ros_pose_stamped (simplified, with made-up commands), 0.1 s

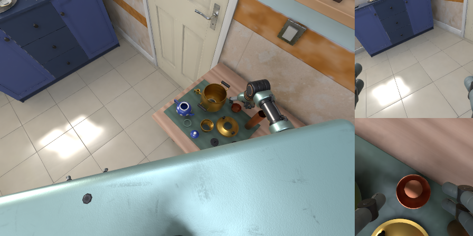R 455 -453 92, 22 -11 -97, -45 -89 0, 72, tips 0 -45 145, 12 44 146, -12 44 146. L 250 373 104, 88 21 -42, 8 -95 -30, 126, tips 0 75 145, 12 -74 147, -12 -74 147. Base. Camera 109 -14 867, 40 -9 -91, -22 -98 0
right_pose: {position: {x: 0.4553, y: -0.4531, z: 0.0916}, orientation: {x: 0.966, y: -0.228, z: 0.119, w: 0.029}}
right_gripper: {position: 0.0722}
right_thumb: {thumb_x: 0.0000, thumb_y: -0.0454, thumb_z: 0.1452}
right_index: {index_x: 0.0115, index_y: 0.0439, index_z: 0.1465}
right_middle: {middle_x: -0.0115, middle_y: 0.0439, middle_z: 0.1465}
left_pose: {position: {x: 0.2505, y: 0.3732, z: 0.1035}, orientation: {x: -0.841, y: 0.043, z: -0.519, w: 0.151}}
left_gripper: {position: 0.1261}
left_thumb: {thumb_x: 0.0000, thumb_y: 0.0751, thumb_z: 0.1454}
left_index: {index_x: 0.0115, index_y: -0.0741, index_z: 0.1465}
left_middle: {middle_x: -0.0115, middle_y: -0.0741, middle_z: 0.1465}
base: {forward: 0.0000, left: 0.0000, turn_left: 0.000}

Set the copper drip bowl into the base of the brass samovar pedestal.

right_pose: {position: {x: 0.4558, y: -0.4524, z: 0.0728}, orientation: {x: 0.966, y: -0.228, z: 0.119, w: 0.029}}
right_gripper: {position: 0.0727}
right_thumb: {thumb_x: 0.0000, thumb_y: -0.0455, thumb_z: 0.1452}
right_index: {index_x: 0.0115, index_y: 0.0438, index_z: 0.1468}
right_middle: {middle_x: -0.0115, middle_y: 0.0438, middle_z: 0.1468}
